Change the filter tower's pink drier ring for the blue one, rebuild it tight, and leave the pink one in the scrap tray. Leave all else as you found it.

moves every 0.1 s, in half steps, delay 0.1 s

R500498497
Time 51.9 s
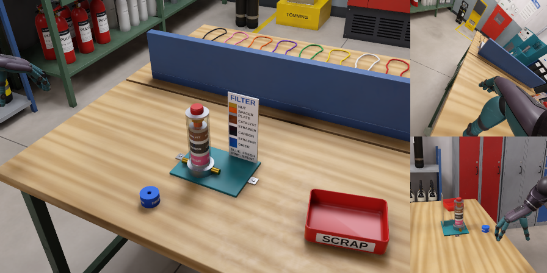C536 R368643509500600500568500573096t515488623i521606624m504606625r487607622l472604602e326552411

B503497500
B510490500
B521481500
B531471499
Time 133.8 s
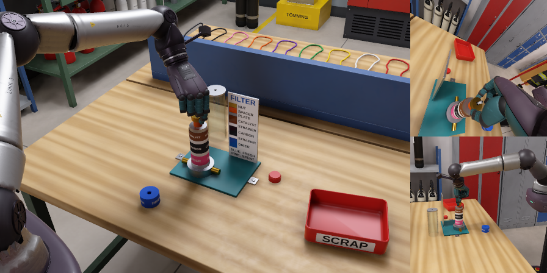C536 R487646476499600501568501427012t516528624i515565625m506544571r490540563l479539557e399572436

R501498498500342497500m500500497r500500497l500500498
R501500498500342497500
R500500497500346497500m500500497r500501497l500500498
R500500497501362498500
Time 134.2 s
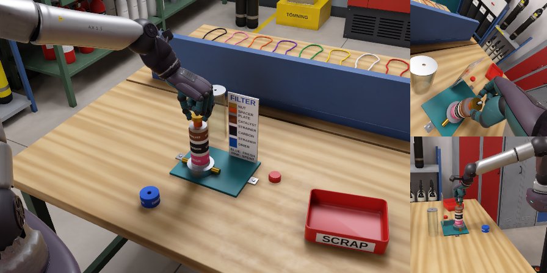C536 R487646476498600500600502501012t516527624i515564625m506544568r490540560l479539554e399552423

R500500497502382497500m500500497r500501498l500501498
R498500499502396497500e654418402
R498500499502406497500e657442405
R500500500501412498500t499519494m500501498r500501499l500501499e659462406
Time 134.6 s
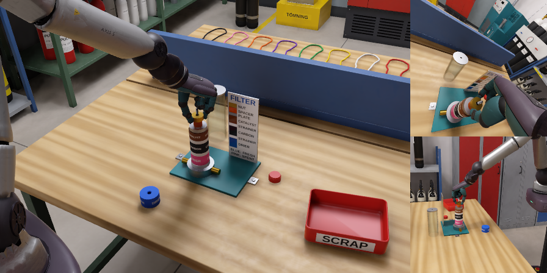C536 R487646476499600499580501560012t517527624i515564625m506544564r490541557l478541552e421537408

R500498500503416500500e657480407
R500498500502418501500
R500498500502412501500i504479493r499501499e650512415
R500498500502400501500
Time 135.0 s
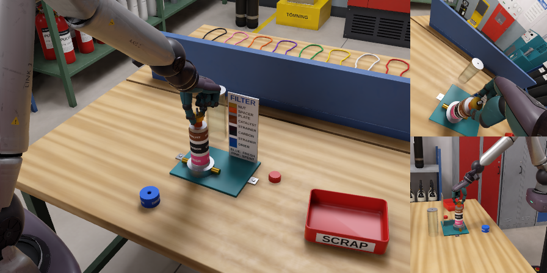C536 R487646476500600499546501589012t516528624i515565625m506545563r490542557l478541551e444535395

R502498501502388501500
R502498501503372502500e647568444
R502498501503358502500
R500498500503350502500
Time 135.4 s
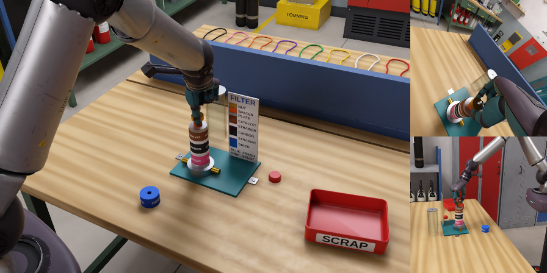C536 R487646477501600498488502599012t514527624i516564626m506545563r490542556l478541551e465544386

R500498500503344502500
R500498500503344502500
R500498500500344503500
R500498500499344502500
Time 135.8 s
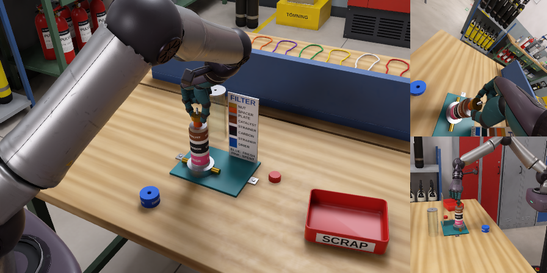C536 R486646477501600500419500559013t515526624i517563626m506545563r490542556l478541551e479560392

R501498498499352502500
R501498498499390502500
Rt501521494i501481493
R500498500497472500500
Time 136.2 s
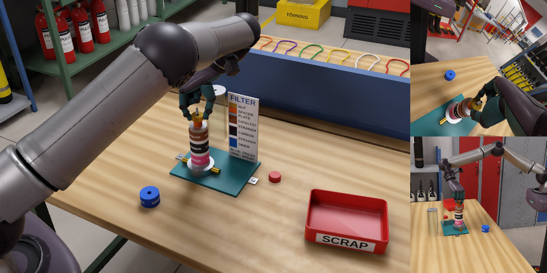C536 R486646477500600501400500491013t516527624i517564626m506545563r490542556l478541551e478574406

hold
hold
hold
Rt500514496i502484495
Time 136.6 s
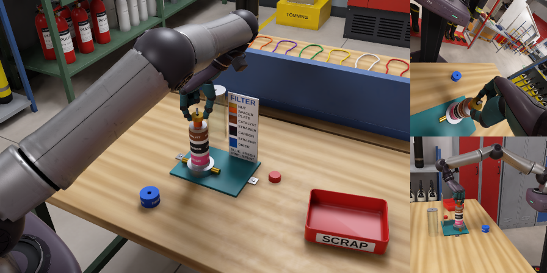C536 R486646477500600500401499483012t516527624i515564626m506545563r490542556l478541551e478575408

R500498500501510498500t500505499i501495499
R500500500501548498500t500499500i500501500
R502500501501594498500t500497500i500503500
R503498500500630500500t500495500i500505500
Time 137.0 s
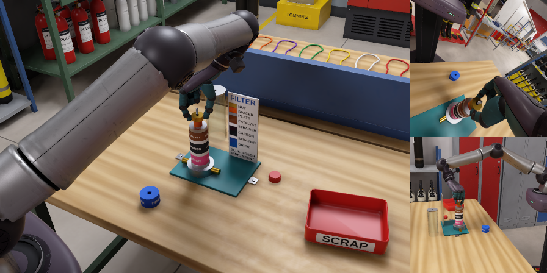C536 R486646477501600500400501502016t516525624i515567626m506545563r490542556l478541551e479571403

R501498498502648501500t500492500i500509499m500499505r500500503l500499501
R502498497502654501500t499495500m500499506r500499504l501498505e467386401
R501498496502658501500t499498500i500504500m500501507r500498507l500499504
R502498494502658501500m500500506r500500504l500499503
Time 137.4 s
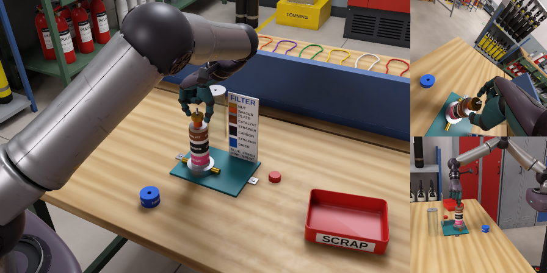C536 R487646478500600500431500572026t516519624i515575625m506544568r490541561l478540555e476555389

R503500492502658501500i500499500m500500505r500501503l500500502
R505500493500646500500i500499500r500500502
R502500494500634500500m500500502r500500502l501500502
R502498497501620498500
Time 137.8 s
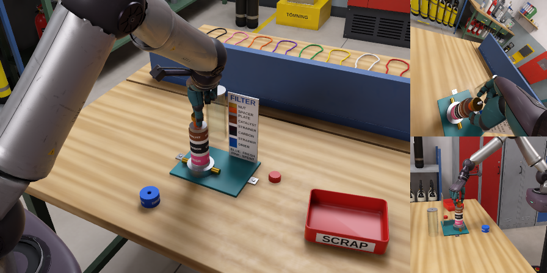C536 R487646477499600498502502600025t515519624i515574625m506544573r490541564l478540557e460540387

R502496497502606497500r500499501l501500502e350456571
R501494498502596497500r500499501
R501494498502588497500e346492580
R500494500501584498500
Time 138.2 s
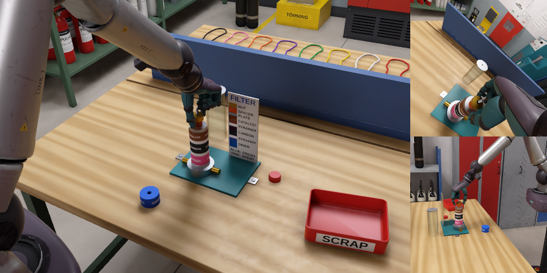C536 R487647476499600499554502584025t515519624i515574625m507544574r490541565l479539559e437535399

R502492501501586498500r500500501e340528586
R500492503500588497500e337546591
R500492503500594497500e337568591
R499492502499612494500e334598598
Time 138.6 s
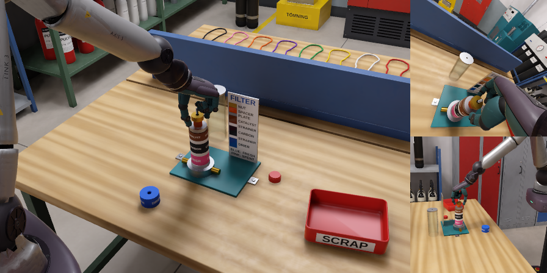C536 R487647476498600499586502552025t515519624i515574625m506544574r490541566l479540559e414540412

R499492502499632494500e349626602
R495490504499646494500e385644602
R495492504499654494500
R493494503498656496500
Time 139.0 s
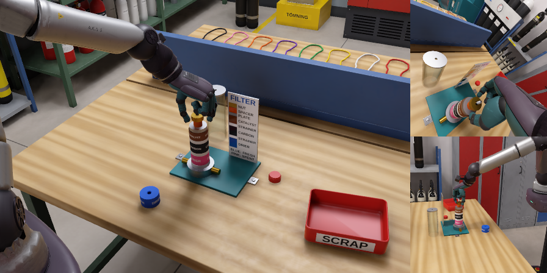C536 R487646476498600501598502482025t515519624i515574625m507544574r490541566l479540559e395559428

R493498503497656498500
R494500501498656499500
R494502501497650500500t500505500i500494500
R496500499497610500500t499511500i500488500
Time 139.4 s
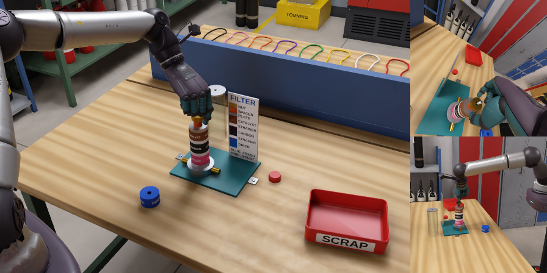C536 R486646476500600502554501416023t515520624i515573625m507544574r490541566l479540559e405576439

Rt500511500i501488500
R497498498496524502500t500510500
R497500498499498502500t501503499i501495498r500500499
R500500497499454502500t501510497i501488496m500500497r500500497l500500498
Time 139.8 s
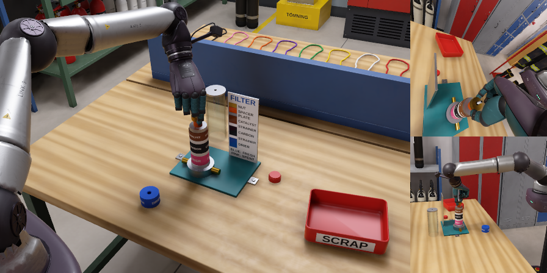C536 R486646476500600500530500405014t515526625i516566626m507544574r490541566l479540559e413580441

R501500498500408500500t502518494i503481493
R501498498500372500500t502520494i503481494m500500497r500500497l501500497e389432457
R501498498501352498500t502520494i503480494m500500497r500500497
R502498497500346497500i503479493m500500497l501501498
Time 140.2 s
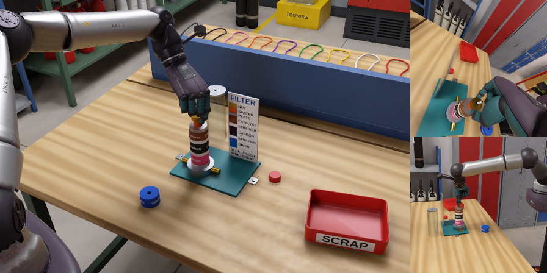C536 R486646476499600501576502434013t515527624i515565625m507544570r490540562l479540556e399572436

R502498497500344497500m500500497r500500497l500500498
R501500498500344497500t502520494i503480493m500500497l500500498
R501500498501346498500
R501500498501364498500m500500497r500501497l500501498
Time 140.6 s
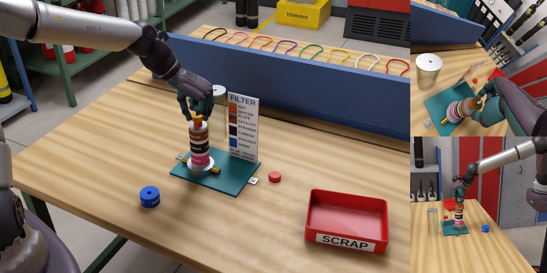C536 R487646476498600499599502512013t516527624i515565625m507544567r490540560l479540554e399552423

R500500500502382497500
R499500502502398497500m500500497l500501498e650422404
R499500502503408500500e656444406
R500498503503414500500m500501498r500501499l500501499
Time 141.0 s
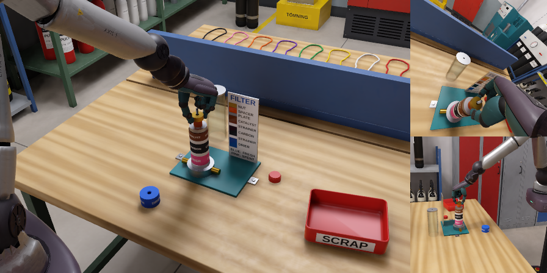C536 R487646476499600499575501566013t516527624i515565625m507544563r490541557l478541552e421537408

R502498501503418500500e656480409
R502498501503420500500
R500498503502412501500r499501499e647512419
R500498503502400501500
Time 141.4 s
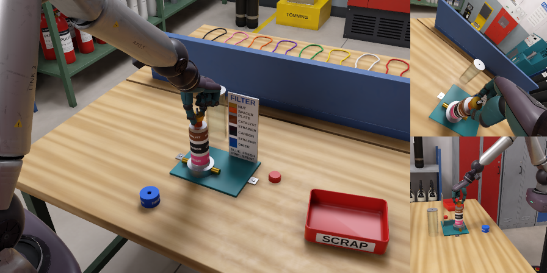C536 R487646476501600499540501592013t516527624i515565625m507545562r490542556l478542551e444535395

R500498503500388503500
R500498503502372504500
R500498503502360504500
R499498502504350505500e617600504
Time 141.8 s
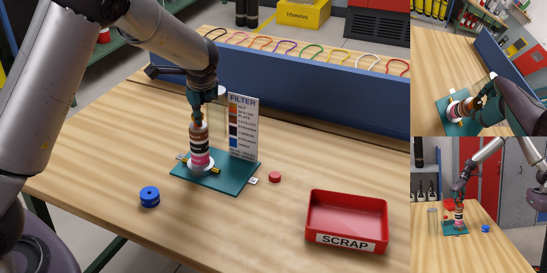C536 R487646477501600498477502597013t515527624i515565625m507545562r489543556l478542551e465543386

R499498502502346504500
R500498500502344504500
R498498499500344503500
R498498499499344504500
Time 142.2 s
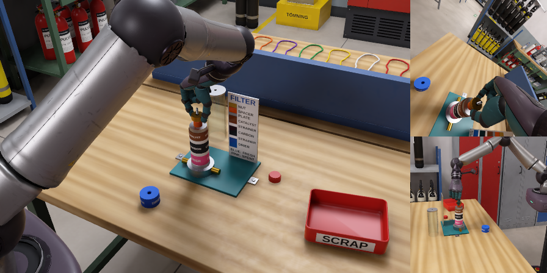C536 R487646477501600501413501549014t516526624i515564625m507545562r489543556l478542551e478560393

R498498499498352503500
R500498497496392502500
R500498497496438502500t499521493i503481494
hold
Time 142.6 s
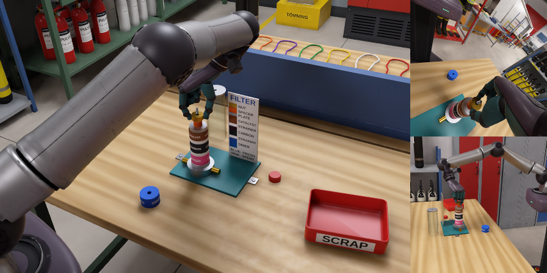C536 R486646477500600501401501487014t517526624i515564625m507545562r489543556l478542551e477573407

hold
Rt499517495i503483494
hold
Rt499513497i502487496
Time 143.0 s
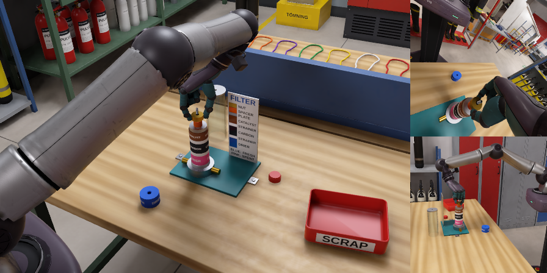C536 R486646477500600500401500483014t515527624i515565625m507545562r489543556l478542551e477574408

Rt500504499i501495499
R498498499500510500500t500499500i500501500
R500498500501548498500t501497500i500503500
R500498500501592498500t500495500i500505500
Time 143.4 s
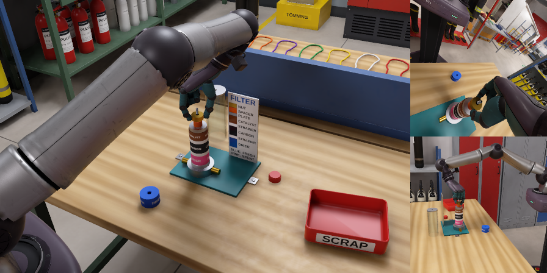C536 R486646477500600500401500489017t516525624i515567625m507545562r489543556l478542551e478573407

R501500498500628500500t500492500i500508500m500499505r500500503l501498503
R501500498500648500500t499496500i500506500m500498507r500499504l500499503
R500500497502656501500i500503500m500499508r501498507l501498505
R501498496502658501500m499500506r500499504l500499503
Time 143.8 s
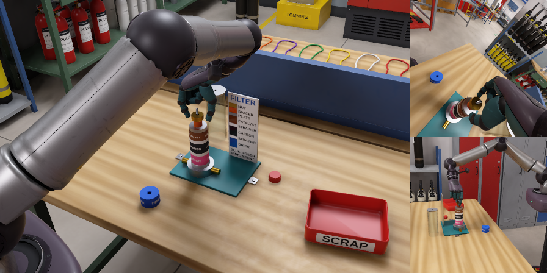C536 R487646478501600500417501556025t515519624i515574625m507543569r490541560l478540554e478559392

R501498496502658501500m499500505r500501503
R502500494502656501500r500500502l500500502
R502500494500646500500r500500502
R502500494501634498500
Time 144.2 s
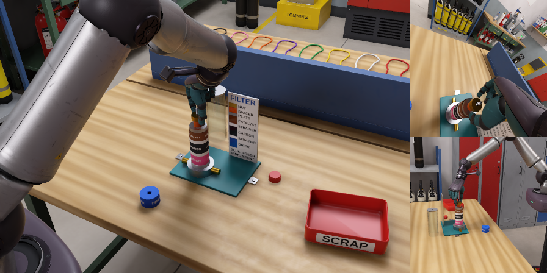C536 R487646477499600499485501599025t515519624i515575626m506543574r490541564l478540558e465543386

R502498494501620498500r500500502l501500502
R501496496502606497500
R500496497502594497500r500499501e346476578
R500494500502586497500
